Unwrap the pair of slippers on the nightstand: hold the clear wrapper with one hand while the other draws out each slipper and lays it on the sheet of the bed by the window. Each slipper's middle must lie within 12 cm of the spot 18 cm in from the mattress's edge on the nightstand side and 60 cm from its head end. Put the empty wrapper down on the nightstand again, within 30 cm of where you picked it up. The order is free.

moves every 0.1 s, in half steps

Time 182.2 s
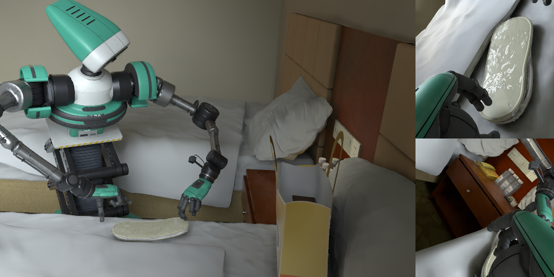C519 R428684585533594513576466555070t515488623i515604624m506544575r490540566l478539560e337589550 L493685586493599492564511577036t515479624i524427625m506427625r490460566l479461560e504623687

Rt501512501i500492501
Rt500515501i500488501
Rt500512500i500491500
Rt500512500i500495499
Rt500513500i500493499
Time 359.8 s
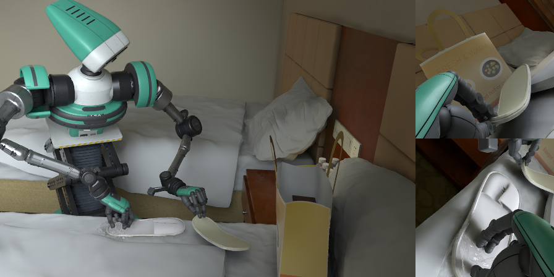C519 R432694576496600500599504515024t515527625i524566625m506566625r490540566l479539559e338605552 L504686586553565445455576546000t514465624i523454624m506453625r490457556l478458551e486642701

Ri500501500 L492520501
L494520501
L494518501
L494516503
L496512503
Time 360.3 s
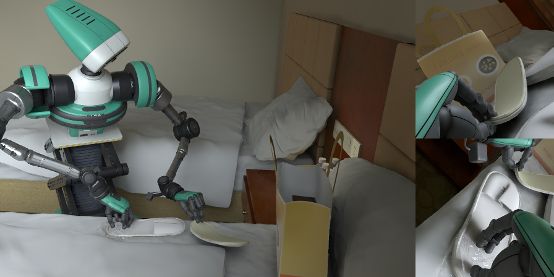C519 R432694576496600500599504515024t515527625i524566625m506566625r490540566l479539559e338605552 L502690586553564445455576546000t514465624i523454624m506453625r490457556l478458551e484644700

L498508500
hold
hold
hold
L506486501500498500500
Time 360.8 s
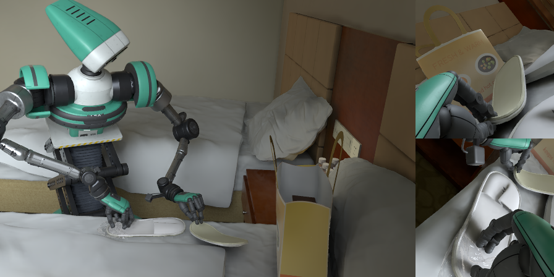C519 R432694576496600500599504515024t515527625i524566625m506566625r490540566l479539559e338605552 L502692586553565445455576546000t514465624i523454624m506453625r490457556l478458551e483645700

L514472502500494500500
L520458501502492500500
L522450501500490500500
L524446500500488500500
L526446500500488500500
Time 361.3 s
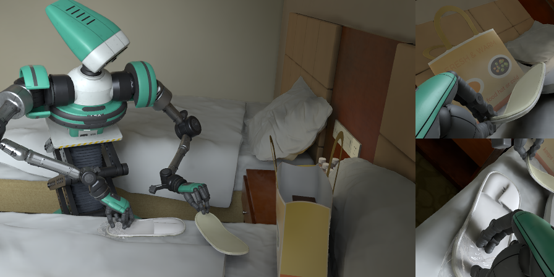C519 R432694576496600500599504515024t515527625i524566625m506566625r490540566l479539559e338605552 L508680587557565450451576542000t514465624i523454624m506453625r490457556l478458551e485642701

L526444500500488500500
L528444500500488500500
L528446498500488500500
L529448493500488500500
L529448489500490500500
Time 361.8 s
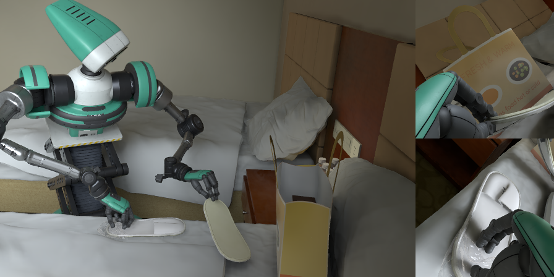C519 R432694576496600500599504515024t515527625i524566625m506566625r490540566l479539559e338605552 L515666586562565456446576537000t514465624i523454624m506453625r490457556l478458551e488640700

L528448487502490502500e515492481
L530446487502490502500
L530448487500490502500
L530450487500490502500
L528452487502492502500
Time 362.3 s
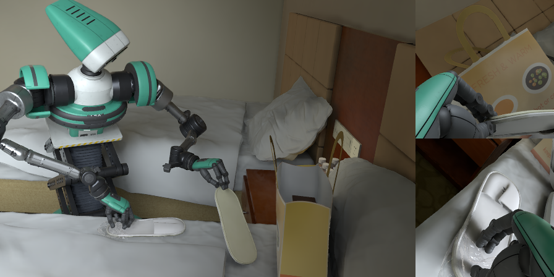C519 R432694576496600500599504515024t515527625i524566625m506566625r490540566l479539559e338605552 L523653583564567463442574533000t514465624i523454624m506453625r490457556l478458551e491639695

L526458488502492500500
L521466491500494500500
L512480496
hold
hold
hold
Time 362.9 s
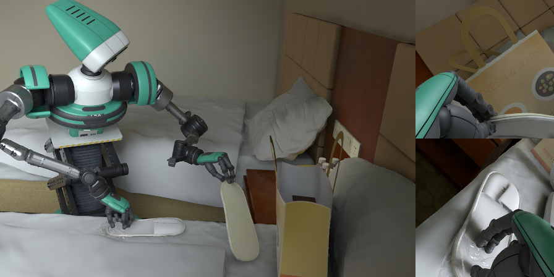C519 R432694576496600500599504515024t515527625i524566625m506566625r490540566l479539559e338605552 L527647581565567465441574532000t514465624i523454624m506453625r490457556l478458551e492639692

L492510503
L483522507500502500500
L476532512500504498500
L472536515498504498500
L470540515498504498500
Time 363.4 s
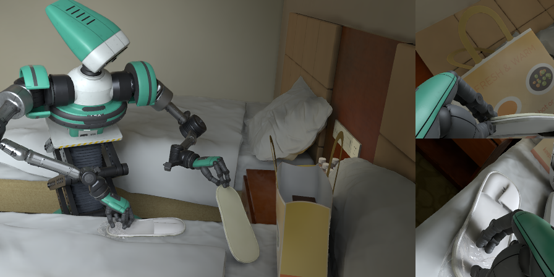C519 R432694576496600500599504515024t515527625i524566625m506566625r490540566l479539559e338605552 L522653584565566463442575532000t514465624i523454624m506453625r490457556l478458551e491640694

L470540515498506498500
L470542515
Ri499501500 L470544515500504498500
L472544513
L474544512500502500500
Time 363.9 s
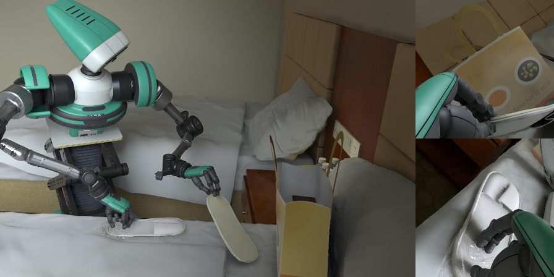C519 R432694576496600500599504515024t515527625i523567625m506566625r490540566l479539559e338605552 L515664587565565460445576534000t514465624i523454624m506453625r490457556l478458551e487642698

L476546512500502500500
Ri501501501 L475546510e488510502
Rm500501500 L475546510e488512500
L477544510e486512500
L479544509
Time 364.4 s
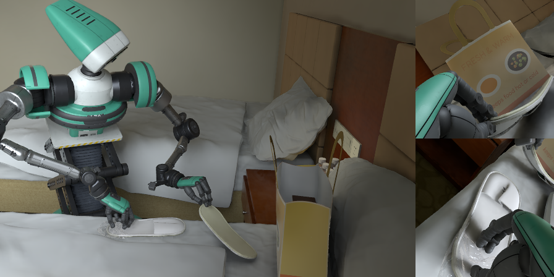C519 R432694576496600500599504515024t515527625i523567626m506567625r490540566l479539559e338605552 L508676590565565460445576534000t514465624i523454624m506453625r490457556l478458551e483645699

L483538507
L487534506
Ri500500499m500499500 L491530505
L490528504
L492526503
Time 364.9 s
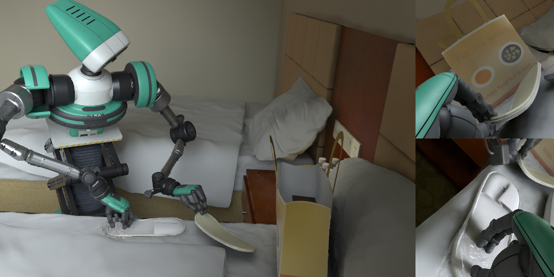C519 R432694576496600500599504515024t515527625i524566625m506566625r490540566l479539559e338605552 L505685591565565459445576534000t514465624i523454624m506453625r490457556l478458551e480648699

L494524501
L494524501
L494520501
L496516503
hold
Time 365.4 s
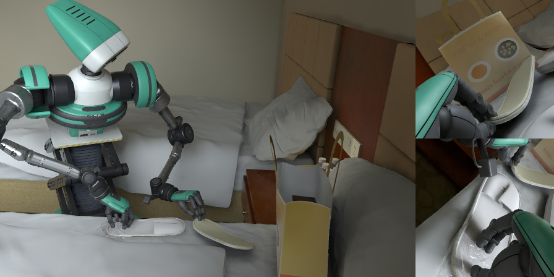C519 R432694576496600500599504515024t515527625i524567625m506566625r490540566l479539559e338605552 L504691591565565459445576534000t514465624i523454624m506453625r490457556l478458551e477650698

hold
L500500500
hold
hold
L498498500500498498500
L498500500497496496500
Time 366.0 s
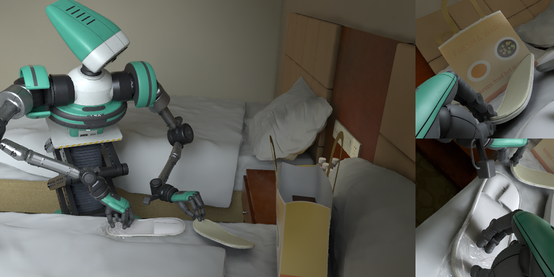C519 R432694576496600500599504515024t515527625i524567625m506566625r490540566l479539559e338605552 L503691591565564460445577534000t514465624i523454624m506453625r490457556l478458551e477650698

L498500500497494496500
L498502500497492496500
Rm500500501 L498502500497492496500
L498502500497492494500
L498500500499492494500
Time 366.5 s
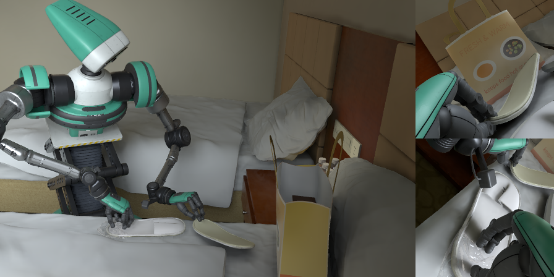C519 R432694576496600500599504515024t515527625i524567625m506566626r490540566l479539559e338605552 L503692592570561462446580528000t514465624i523454624m506453625r490457556l478458551e474652695

L496500501497492496500
Rm500501500 L498502502497494496500
Rm500501499 L498502502499494496500
L500500500
hold
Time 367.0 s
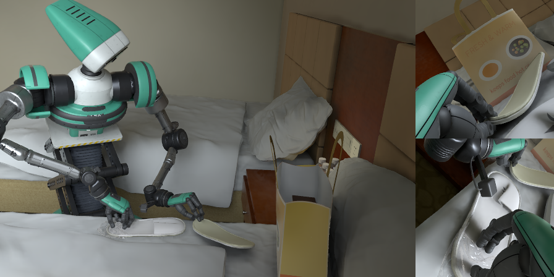C519 R432694576496600500599504515025t515527625i524567625m506567625r490540566l479539559e338605552 L503692592574558466448582524000t514465624i523454624m506453625r490457556l478458551e472654693

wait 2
Ri500499501m500500501
hold
R500496500t500497500i500503500m500503500 Lt505464481i494516491m498517488r500500501l500500501
R498488498i500505500m500504500 Lt503480492i499500499m499503495r500500503
R495480497 Lt501502499i501484501m500484499r500502508l501502504
R491472497i500501500m500501500e490476498 L500496500t501512501i501478502m501479500r500502506l501502505
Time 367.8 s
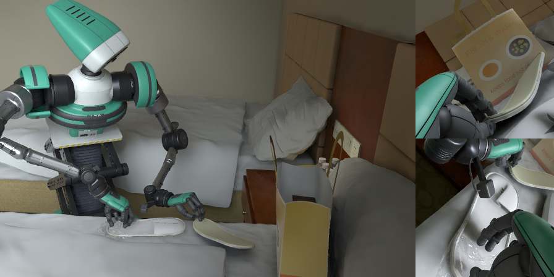C519 R431692575496600500599504515030t515525625i524570626m506570625r490540566l479539559e337604552 L503692592574558466448582525000t515464624i524450625m506451625r490458558l478458552e472654693

R484472499 L500496502t500515501i500481500m501479500r500501503
R475482498500500498500 L501494504i499487499m500489501r500500502
R467492499501502496500 L499494504t500504500i499496499m500497500r500500502l500500502
R459494498501502496500 L497494507t499503500i499500500
R453492497501502494500 L495494509t499502500i500502500m500501500r500500502l500500502e509496507
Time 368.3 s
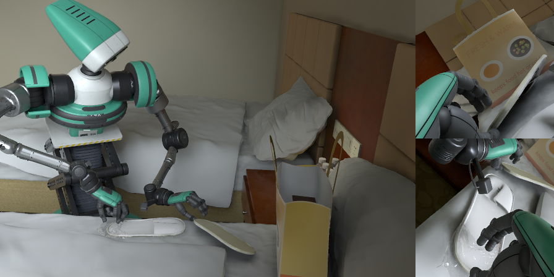C519 R424687575498600500599502514031t515524624i524570626m506570625r490540566l479539559e328600552 L503691593574558466447581525032t515476624i523429625m506429625r490459564l479460557e472654694

R451492498501502494500 L493494509
R453494499499502496500 L493494509t500499500
R461492498499502496500 L492496511l500501501
R472494500502502498500 L492496513
R486498500 L490494512
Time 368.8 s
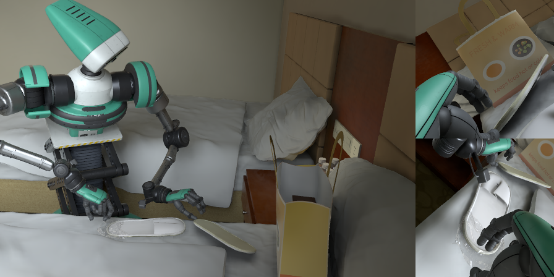C519 R414685574503600500599497512031t515524624i524570626m506570625r490540566l479539559e315599556 L501690595574558466448581525031t515476624i523430625m506430625r490459566l478461559e473653696

R496500501500500500500 L491490509
L493486509
L495480507500504502500
L499476504501512504500
L503472504503520506500
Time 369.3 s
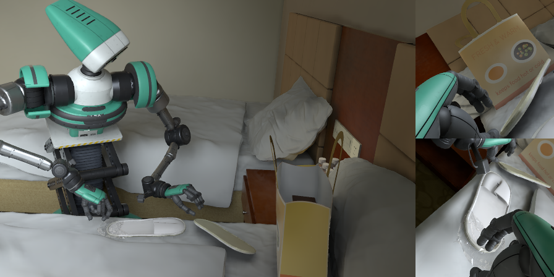C519 R413686574503600500599497512031t515524624i524570626m506570625r490540566l479539559e315599557 L499686597572559463447581527031t515476624i523430625m506430625r490459566l478461559e475651700

L505466503507526509500
L505460503507532509500
L504456501508534511500
L502460502508534511500
L502464500507534509500
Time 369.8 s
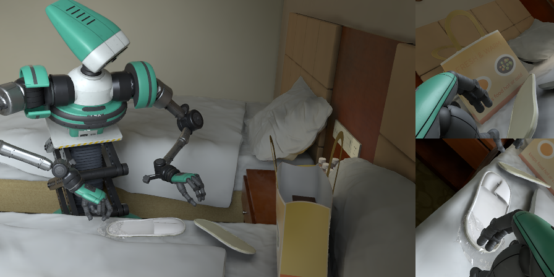C519 R413686574503600500599497512031t515524624i524570626m506570625r490540566l479539559e315599557 L500676597554568450451574546031t515476624i523430625m506430625r490459566l478461559e489635709

L502472500507534507500
L502482500505534505500
L502492498505536503500
L502500498504536501500
L502502498504536499500
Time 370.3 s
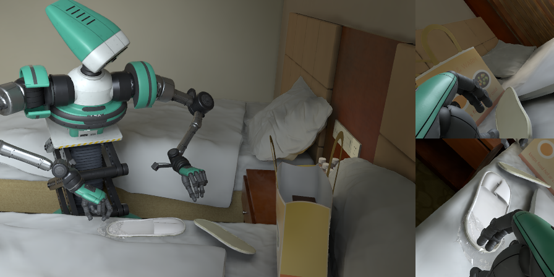C519 R413686574503600500599497512031t515524624i524570626m506570625r490540566l479539559e315599557 L499673596534572440465569564031t515476624i523430625m506430625r490459566l478461559e499616713

L501502496504536499500
L501502496506536499500
L501504496506536501500
L501504496504536501500
L501504496504536501500
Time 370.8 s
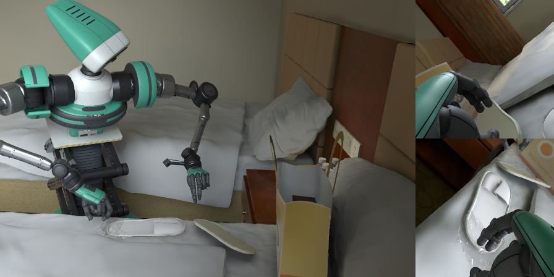C519 R413686574503600500599497512031t515524624i524570626m506570625r490540566l479539559e315599556 L498674595513575435488566574031t515476624i523430625m506430625r490459566l478461559e502606712

L501502494504536499500
L501502494504536499500
L501504494504536501500
L501504494504536501500
L499504494504536501500
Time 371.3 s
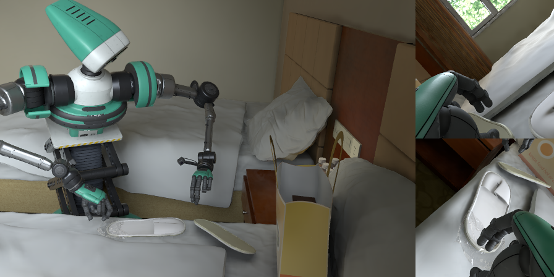C519 R413686574503600500599497512031t515524624i524570626m506570625r490540566l479539559e315599556 L498675594495577437511563577031t515476624i523430625m506430625r490459566l478461559e504605710

L499502494506536499500
L499504494506536499500
L499504494506538501500
L497504494506538501500
L497504494506536501500
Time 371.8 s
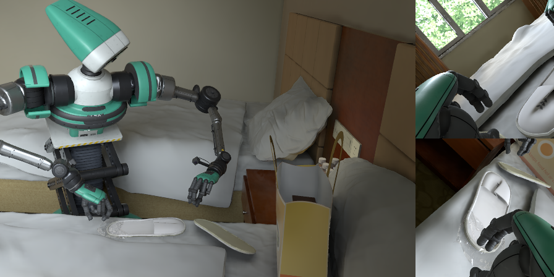C519 R413686574503600500599497512031t515524624i524570626m506570625r490540566l479539559e315599557 L497676592473580447538560571031t515476624i523430625m506430625r490459566l478461559e506609702

L497506494506532501500
L499504496504528499500
L499502496502520500500
hold
hold
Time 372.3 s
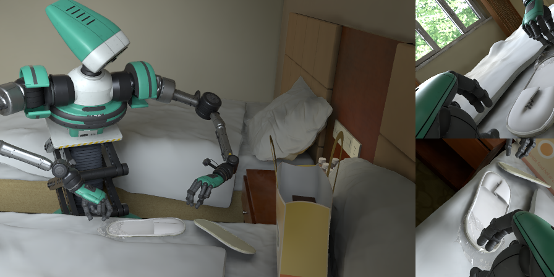C519 R413686574503600500599497512031t515524624i524570626m506570625r490540566l479539559e315599557 L497677591463582456552558563031t515476624i523430625m506430625r490459566l478461559e507613695

hold
hold
Le507484493
L500498500e510474488
Le510474488
Le508478489
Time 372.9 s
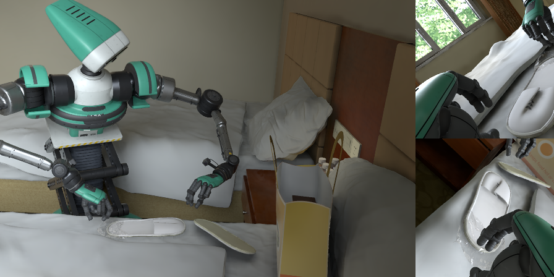C519 R413686574503600500599497512031t515524624i524570626m506570625r490540566l479539559e315599557 L497677591463582456552558563031t515476624i523430625m506430625r490459566l478461559e508609693

Le508480489
Le506482489
Le506480487
Le506478485
Le506478485
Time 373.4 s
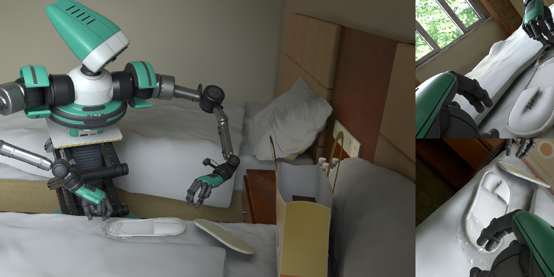C519 R413685574503600500599497512031t515524624i524570626m506570625r490540566l479539559e315599557 L497677591463581455552558563031t515476624i523430625m506430625r490459566l478461559e510604690

Le506480485
R500500500500500498500 L498500500502500500500t500504500i500496500m500496500e506480487
R496500501503502491500 L490498498506494497500t500510500i500490500m500491500
R492500501503502483500 L479498493510486496500t500515500i500486500m500486500
R490498500504502473500 L470496492514478496500t500516500i500485500m500485500
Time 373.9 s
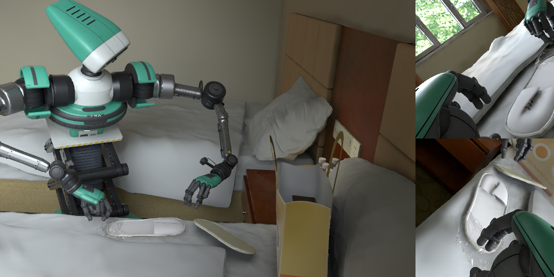C519 R413686574509600501599491511031t515524624i524570626m506570625r490540566l479539559e311600558 L495677591466584457549555568049t515485624i523421625m506421625r490459566l478461559e511600689

R488500500505502467500e459506525 L464498491517474495500
R486502498507504465500e461506524 L460498490519472495500
R486500500507504465500 L458498488519472493500
R486502502507502465500 L458498488519470493500
R486502500507502465500 L459496486517470495500
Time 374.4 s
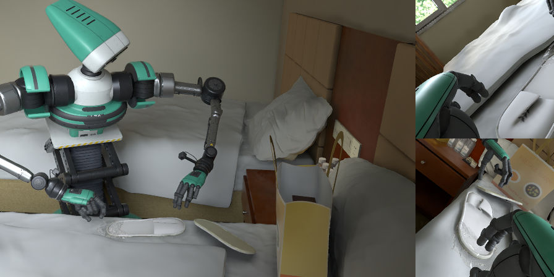C519 R411686574539592506592461508031t515524624i524570626m506570625r490540566l479539559e301604565 L485677588480592465532539586070t515496624i524411625m506411625r490459566l478461559e511596693

R486502500507502465500 L459496486517470495500
R488502500507504465500 L459498486519470493500
R488504500507504465500 L462498488519470493500
R488504500507504467500 L462500488519470493500e504480447
R492506499506502471500 L462500488519472495500e502492449
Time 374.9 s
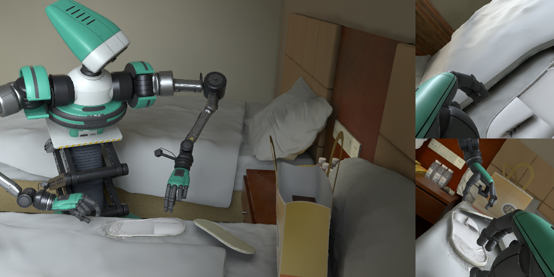C519 R408686575565575510575434502031t515524624i524570626m506570625r490540566l479539559e297610570 L475677585492597477508523597070t515496624i524411625m506411625r490459566l478461559e512589682

R494510499503502477500 L460500490521472495500e500502445
R498514502502502488500 L464502489519474493500e498508446
R502518502501500494500 L468508491515478494500e496516448
R504516501 L477514494510484496500e496520462
R502514502500500500500 L485524496506490499500e496526474
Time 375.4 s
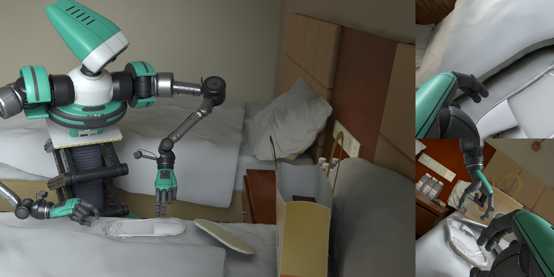C519 R408689575574567511567426501031t515524624i524570626m506570625r490540566l479539559e300615569 L467679583500600492488508599070t515496624i524411625m506411625r490459566l478461559e512592669

R502506500 L495526497e496528488
L498530498502498500500e497526492
L500528500e497520494
L500522500e497514494
L500512500e500508498
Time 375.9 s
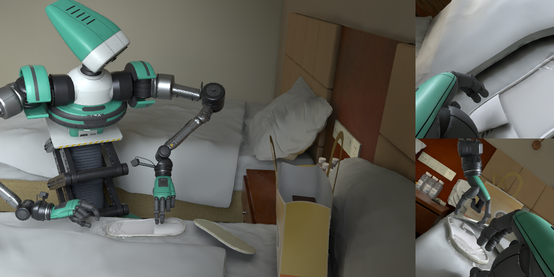C519 R408690575574567510567426500031t515524624i524570626m506570625r490540566l479539559e301616569 L466686583500600494486506599070t515496624i524411625m506411625r490459566l478461559e511597667

L500502500e500502500
hold
hold
L498508500t500495500i500504500m500503500
L496518501t500493500i500506500m500505500
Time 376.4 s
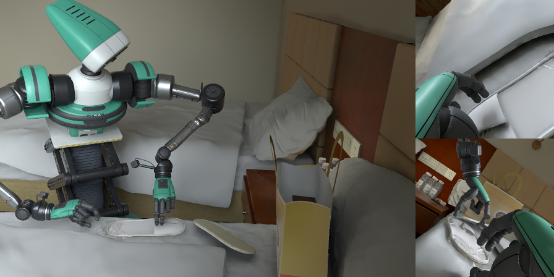C519 R408690575573567510567426500031t515524624i524570626m506570625r490540566l479539559e301616569 L466688583500600494486506599066t515493624i523413625m506412625r490459566l478461559e511598667

L496520501i500506500m500505500
L498518500t500498500i500501500m500501500
L500516500t500492500i500504500m500503500r500500499l501500499
L500514500t500499500i500501500m500502500r500501500l501500500
L500510500t500495500i500503500m500503500
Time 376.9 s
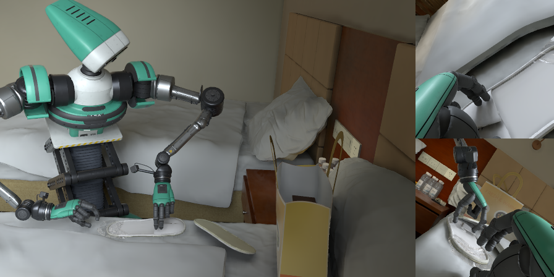C519 R408690575573567510567426500031t515524624i524570626m506570625r490540566l479539559e301616569 L466692583500600494486506599054t515487624i523419625m506417625r490460566l479461559e510601665

L500508500t500503500i500499500m500501500r500500501l500500501
hold
L500502500t500504500
L500502502
hold
Lt500498500i500503500m500502500
Lt500495500i500505500m500505500
hold
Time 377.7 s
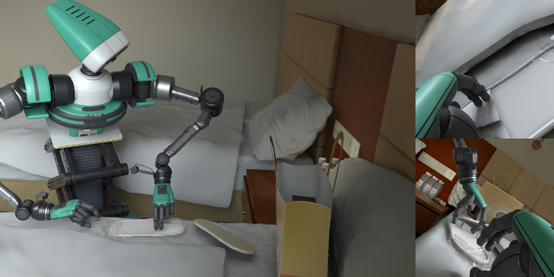C519 R408690575573567510567426500031t515524624i524570626m506570625r490540566l479539559e301616569 L466693583500600494486506599052t515487624i523420625m506420625r490460566l479461560e510601665

Lt500495500i500505500m500505500
Li500505500m500505500
Lt500496500m500505500
Lt500496500i500504500m500505500
Lt500496500i500504500m500505500
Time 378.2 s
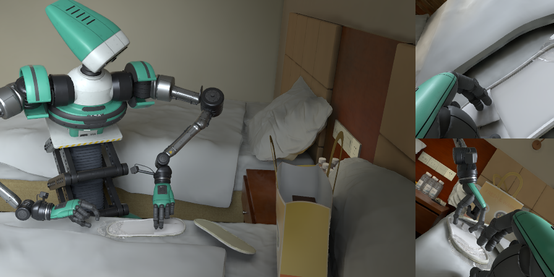C519 R408690575573567510567426500031t515524624i524570626m506570625r490540566l479539559e301616569 L466693583500600494486506599040t515482624i523427625m506427625r490460566l479461560e510601665

Lt500496500i500504500m500505500
L500500500t500496500i500504500m500505500
Lt500496500i500504500m500505500
Lt500495500i500504500m500505500
Lt500495500i500504500m500505500
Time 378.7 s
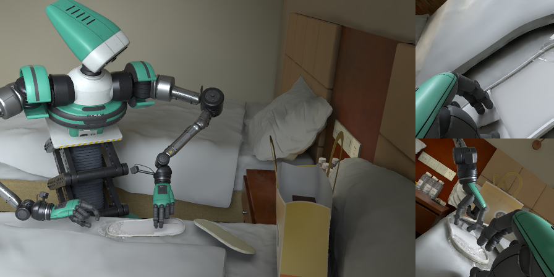C519 R408690575573567510567426500031t515524624i524570626m506570625r490540566l479539559e301616569 L466693583500600494486506599030t515478624i523434625m506433626r490460566l479461560e510601665

Lt500495500i500504500m500506500
Lt500495500i500504500m500506499
Lt500495500i500504500m500506499
Lt500494500i500504500m500506499
Lt500494500i500504500m500505500
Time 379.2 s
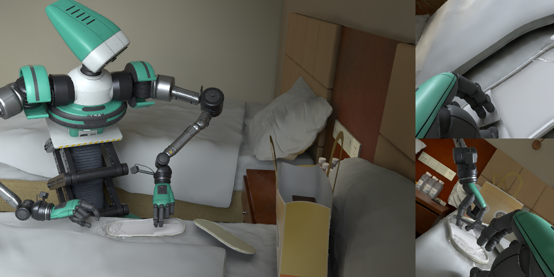C519 R408690575573567510567426500031t515524624i524570626m506570625r490540566l479539559e301616569 L466693583500600494486506599017t515472625i524440625m506440625r490460566l479461560e510601665

Lt500494500i500505500m500505500
Lt500494500i500505500m500506500
Lt500494500i500505500m500507499
Lt501493500i500506500m500502499
L498502502500500500500t501492499i500506499
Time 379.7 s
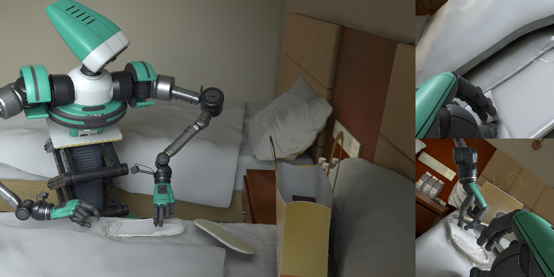C519 R408690575573567510567426500031t515524624i524570626m506570625r490540566l479539559e301616569 L466693583500600493486507599008t514467626i524446626m507443627r490460566l479461560e510601665

Lt501496499i500507499
Lt501490497i499505498m499506498
Lt502483494i497507497m499509496r500500497l500500498
Lt503476492i496510496m499512495l501500497
L500504502t503476491i496512495m499512494r500500497
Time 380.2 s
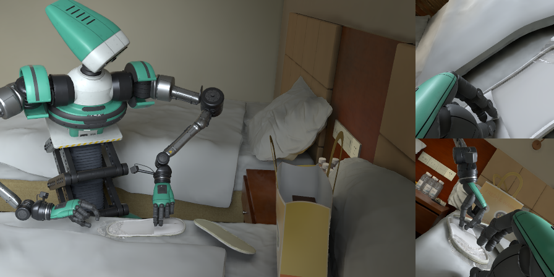C519 R408690575574567510567426500031t515524624i524570626m506570625r490540566l479539559e301616569 L466692582500600493486507599001t514462624i524447626m506445625r490460564l479461558e510601665

Lr500500497l501499497
Lm499510495
Lr500500497l500500498
Lr500500497l500500498
Ll500500498
Lr499499497l500499498
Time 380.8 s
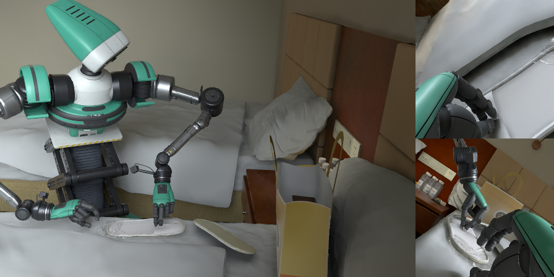C519 R408690575574567510567426500031t515524624i524570626m506570625r490540566l479539559e301616569 L466692582500600493486507599000t513460624i523446626m506446625r490460559l479460553e510601665

Ll500499498
hold
Lr500499499l500499499
hold
Lr500499499l500499499
Lr500499499
hold
Lr500499499
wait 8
L501502504
L501498504
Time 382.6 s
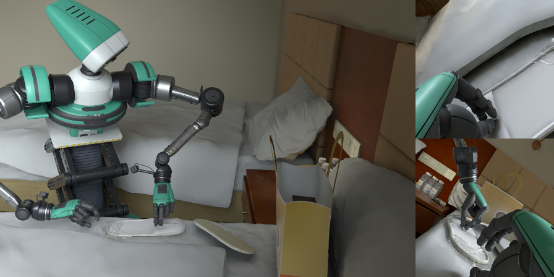C519 R408690575574567510567426500031t515524624i524570626m506570625r490540566l479539559e301616569 L466692582500600493486507599000t513460624i523446626m506446625r490457556l478458551e510601666

L501494504
L500492502e502490498
L500488500e502488498
L500486500e502488502
L500484500
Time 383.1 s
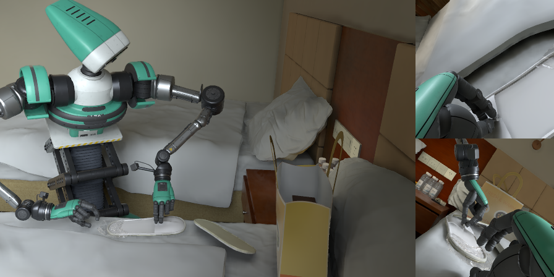C519 R408690575573567510567426500031t515524624i524570626m506570625r490540566l479539559e301616569 L466690583500600493486507599000t513460624i523448626m506446625r490457556l478458551e510599666

L500484500
L500482500
R500500500 L500482500
L498484500
L498486500
